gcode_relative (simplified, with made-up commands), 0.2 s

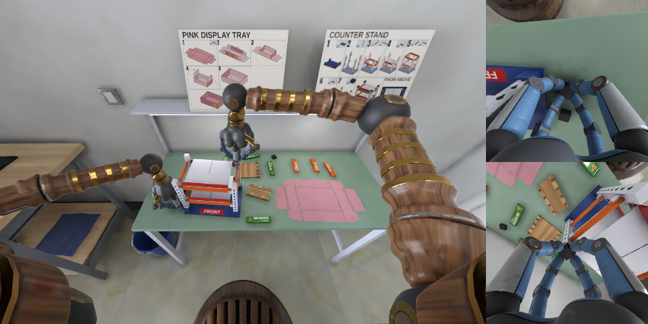R 642 26 258, 9 0 -100, 7 100 0, 26, tips 0 -23 178, 23 0 179, 0 23 178, -23 0 179. L 543 342 19, -5 -7 -100, -67 74 -2, 22, tips 0 20 178, 21 1 179, 0 -21 179, -21 0 178. Base. Head 0 46. Camera 118 2 765, 69 0 -72, 0 -100 0

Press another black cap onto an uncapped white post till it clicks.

T1 G91 G1 X0.0 Y0.0 Z0.0 A0.0 B0.0 C0.0 S31.2
T1 M100 (thumb) 0.0 -1.0 -0.2
T1 M100 (index) 1.1 0.0 -0.1
T1 M100 (middle) 0.0 1.5 0.0
T1 M100 (ring) -1.5 0.0 -0.1
T2 G91 G1 X0.0 Y0.0 Z0.0 A0.0 B0.0 C0.0 S7.1
